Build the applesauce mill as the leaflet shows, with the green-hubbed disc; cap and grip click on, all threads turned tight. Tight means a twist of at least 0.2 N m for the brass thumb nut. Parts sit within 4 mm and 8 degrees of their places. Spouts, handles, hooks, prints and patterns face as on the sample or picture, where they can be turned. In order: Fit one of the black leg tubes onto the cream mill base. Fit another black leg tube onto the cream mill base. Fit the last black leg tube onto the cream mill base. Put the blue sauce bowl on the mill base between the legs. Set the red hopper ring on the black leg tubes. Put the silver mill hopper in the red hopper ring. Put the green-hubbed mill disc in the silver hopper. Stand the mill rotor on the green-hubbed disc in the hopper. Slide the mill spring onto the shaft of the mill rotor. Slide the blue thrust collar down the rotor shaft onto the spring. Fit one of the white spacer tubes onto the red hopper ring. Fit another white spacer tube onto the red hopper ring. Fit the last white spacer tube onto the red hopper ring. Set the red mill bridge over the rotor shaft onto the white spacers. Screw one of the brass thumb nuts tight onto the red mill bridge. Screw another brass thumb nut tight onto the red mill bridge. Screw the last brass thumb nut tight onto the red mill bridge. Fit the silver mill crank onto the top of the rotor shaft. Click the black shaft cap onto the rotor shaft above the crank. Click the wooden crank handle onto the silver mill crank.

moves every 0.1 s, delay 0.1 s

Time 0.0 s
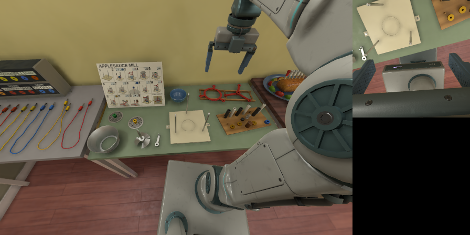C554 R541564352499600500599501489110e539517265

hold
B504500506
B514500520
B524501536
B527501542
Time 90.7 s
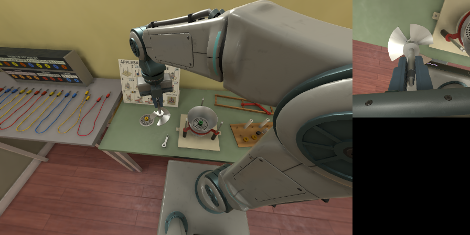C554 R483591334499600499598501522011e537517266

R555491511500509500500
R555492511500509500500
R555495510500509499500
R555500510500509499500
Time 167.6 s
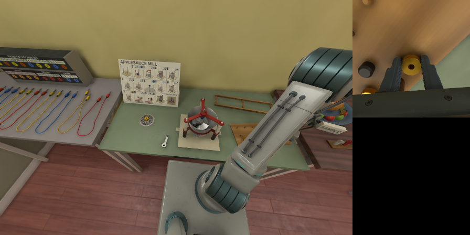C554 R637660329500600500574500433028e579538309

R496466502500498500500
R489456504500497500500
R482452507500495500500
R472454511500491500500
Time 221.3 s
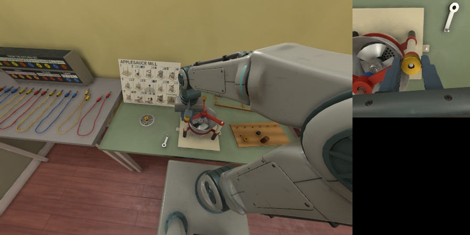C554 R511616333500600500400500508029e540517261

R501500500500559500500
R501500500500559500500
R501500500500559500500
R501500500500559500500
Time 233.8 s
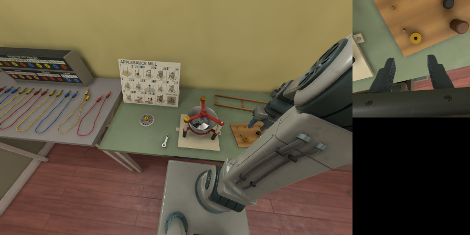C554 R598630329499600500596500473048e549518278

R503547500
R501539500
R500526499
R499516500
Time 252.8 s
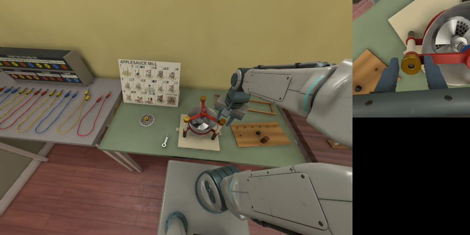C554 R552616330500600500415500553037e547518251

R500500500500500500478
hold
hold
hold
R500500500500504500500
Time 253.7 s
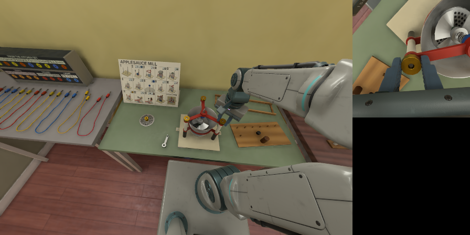C554 R552616329499600500435500576029e546518251

R500500500500559500500
R500500500500559500500
R500500500500559500500
R500500500500559500500
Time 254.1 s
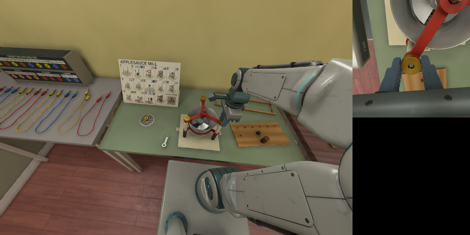C554 R552616330499600500523500597029e542518251

R500500500500559500500
R500500500500559500500
R500500500499559500500
R500500500499559500500
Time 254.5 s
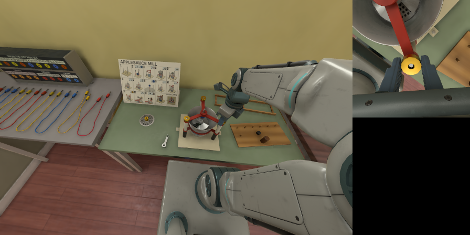C554 R552616330499600500582501558029e540518251

R500500500500559500500
R500500500500560500500
R500500500500560500500
R500500500500559500500
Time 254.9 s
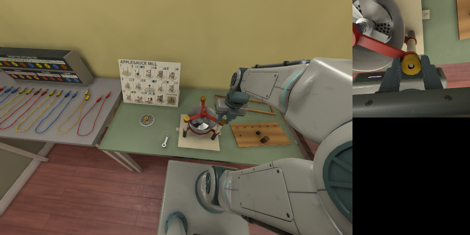C554 R552616330499600500595501468029e537518252

R500500500500559500500
R500500500500559500500
R500500500500559500500
R500500500499559500500
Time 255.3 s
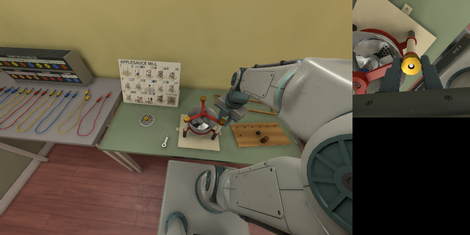C554 R552616330499600500540501408029e535518253

R500500500499559500500
R500500500500559500500
R500500500500559499500
R499500500500559500500
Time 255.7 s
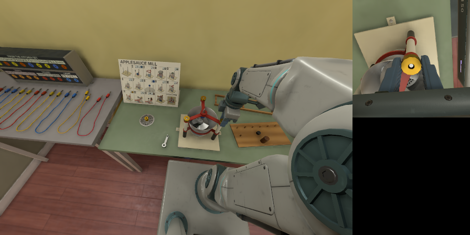C554 R552616330499600500459500409029e532518253

R499500500500559500500
R499500500500559500500
R500500500500559500500
R500500500500556500500
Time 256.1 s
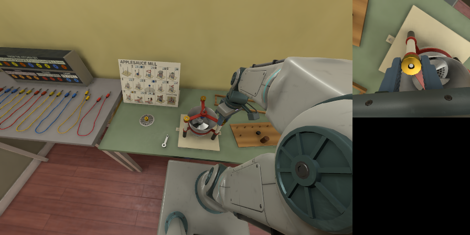C554 R552616330499600500409499459029e530518254

R500500500500537500500
hold
hold
hold
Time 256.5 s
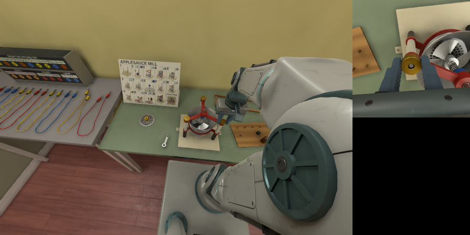C554 R552616330499600500401499511029e528518254

R500500500500500500510
R500500500500500500508
hold
hold
R500500500500488500500
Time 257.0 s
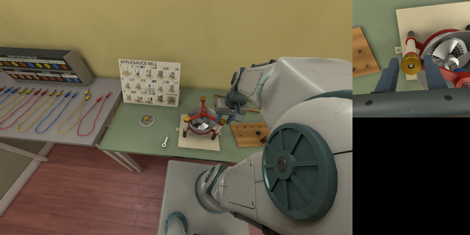C554 R552616330499600500401499511037e528518254

R500500500500466500500
R500500500500449500500
R500500500500443500500
R500500500500442500500
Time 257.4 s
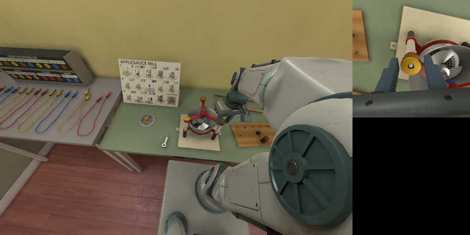C554 R552616330499600500404499472037e529518254

R500500500500442500500
R500500500500442500500
R500500500500442500500
R500500500500442500500
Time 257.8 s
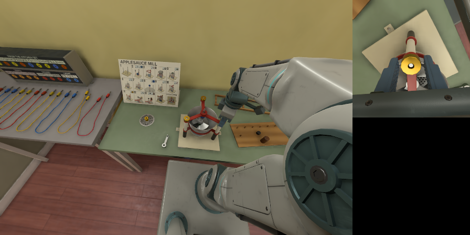C554 R552616330499600500465500406037e533518253

R500500500500442500500
R500500500499441500500
R500500500499441500500
R500500500500442500500
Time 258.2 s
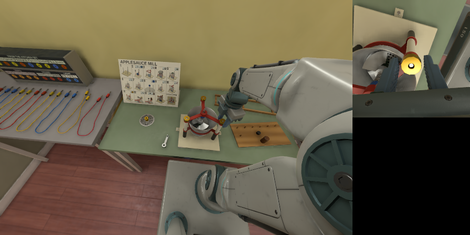C554 R552616330500600500535500406037e535518253

R501500500500442501500
R501499499500442500500
R500500500500442500500
R499500500500442500500
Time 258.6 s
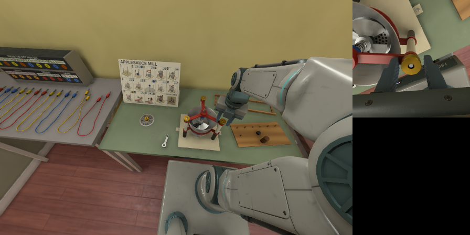C554 R552616329499600500596500472037e538518252

R500500500500442500500
R501500500500442500500
R500500500500442500500
R500500500500454500500
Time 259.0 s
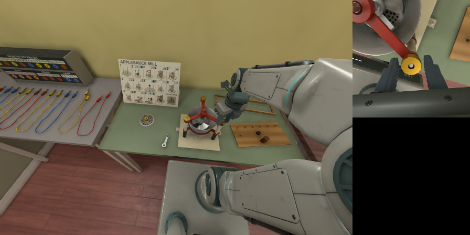C554 R552616329499600500591501542037e540518252

R500500500500476500500
hold
hold
R500500500500500500478
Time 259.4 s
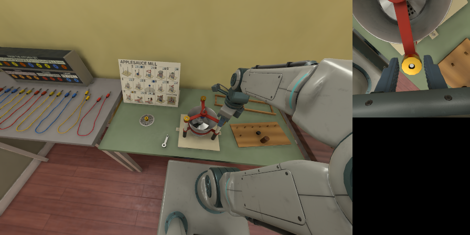C554 R552616329499600500566501575037e541518251

hold
hold
R500500500
R500500500500512500500
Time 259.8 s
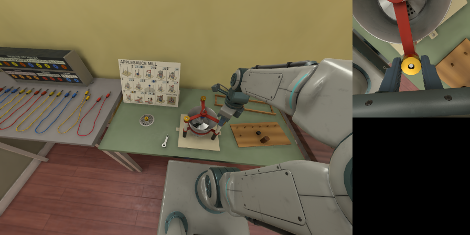C554 R552616330500600500566500575029e541518251

R500500500500531500500
R500500500500546500500
R500500500500552500500
R500500500500553500500
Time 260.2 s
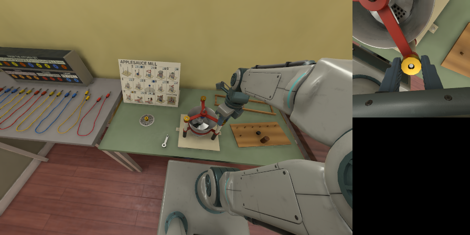C554 R552616330499600500592501538029e540518252

R500500500500553500500
R500500500500552500500
R500500500500552500500
R500500500500552500500
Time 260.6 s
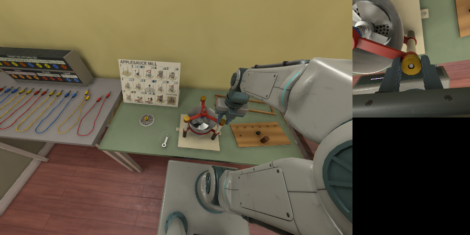C554 R552616330499600500597501474029e538518252

R500500500500553500500
R500500500500553500500
R500500500500553500500
R500500500500552500500
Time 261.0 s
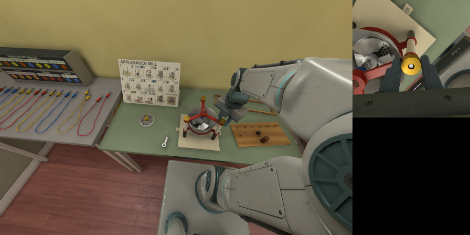C554 R552616330499600500554500416029e536518253

R500500500500552500500
R499500500500548500500
R499500500500540500500
R499500500500533500500
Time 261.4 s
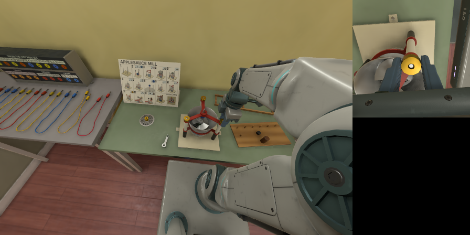C554 R552616330499600500485500401029e533518253

R500500500500531500500
R500500500500531500500
R500500500500531500500
R499500500500531500500
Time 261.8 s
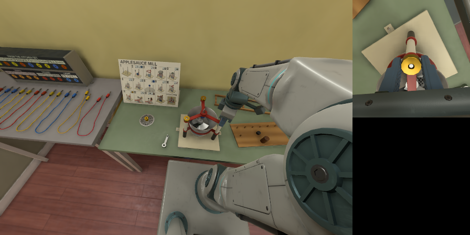C554 R552616330499600500439500421029e532518254

R500500500500531500500
R500500499500526500500
R500500499499519500500
R500500500499513500500
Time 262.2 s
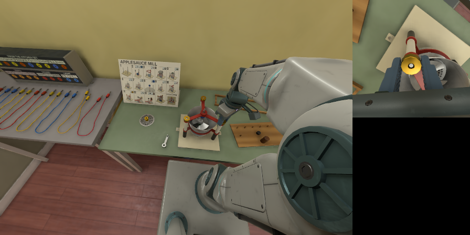C554 R552616330499600500415499448028e531518254

R499500500500510500500
R500500500500509500500
R500500499500511500500
R500500500500498500500
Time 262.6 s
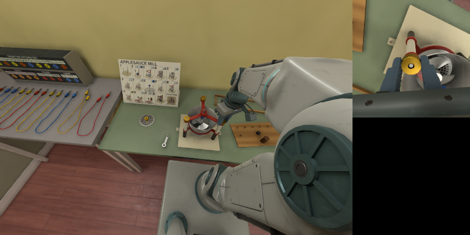C554 R552616330499600500408499462027e530518254

hold
hold
hold
hold
R500500500500498500516
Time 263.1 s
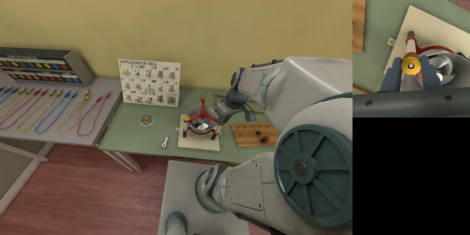C554 R552616330499600500408499461027e530518254

hold
R500500500500499500500
hold
R500500500500491500500
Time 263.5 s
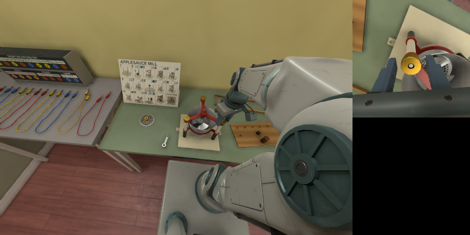C554 R552616330499600500408499460043e530518254

R500500500500470500500
R500499500500452500500
R500499500500443500500
R500499500500442500500
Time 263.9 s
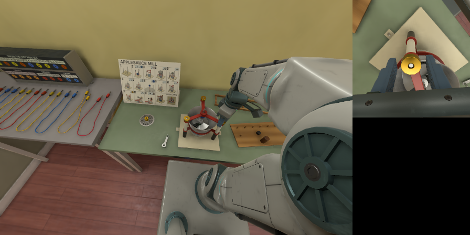C554 R552616330500600500444500417043e532518253

R500500500500442500500
R500498500500450500500
R500494500500471500500
R499489500500489500500
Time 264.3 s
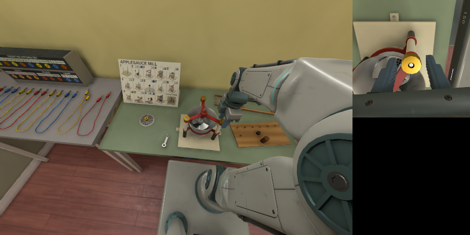C554 R552615330500600500505500400043e534518253

R494485500500496500500
R487485499500494500489
R479489499500490500500
R472495498499486500500
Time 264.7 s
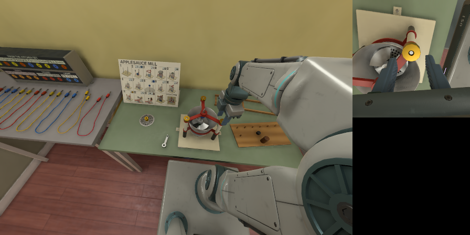C554 R548610329500600500514500401032e533518249

R466497498499483500500
R462497497500481500500
R461496497501481500500
R461497498500481501500
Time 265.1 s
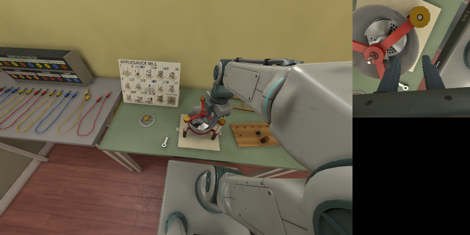C554 R534608328500600500538500407032e533519246

R461497498500481501500
R461497498500480501500
R461496497500480500500
R461496497499481500500
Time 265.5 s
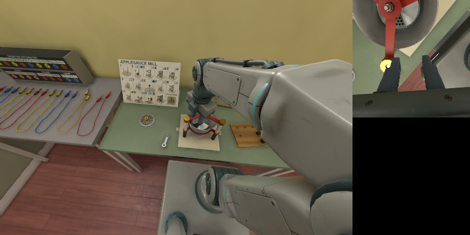C554 R516607327500600500565500424032e535519246

R461496498499481500500
R461497498500481501500
R461498498500480501500
R462502497500480501500
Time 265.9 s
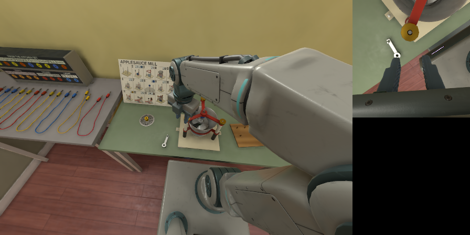C554 R502606326500600500581500441032e536518249

R462510498500481500500
R464521498500483500500
R470535499500485501500
R479547499500489501500
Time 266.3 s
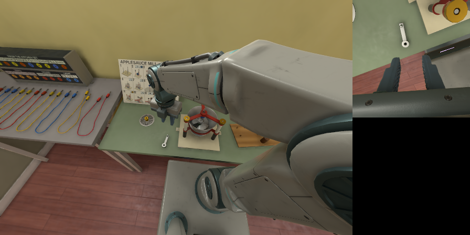C554 R487611325500600500593500464032e535517258

R488554499500494501500
R495555499
R499555500
R500551500
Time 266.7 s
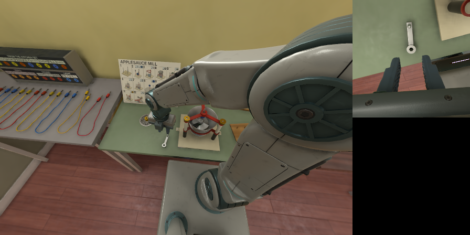C554 R483633324500600499596500471032e533518276

R500545500
R501535500
R501523500
R500513500
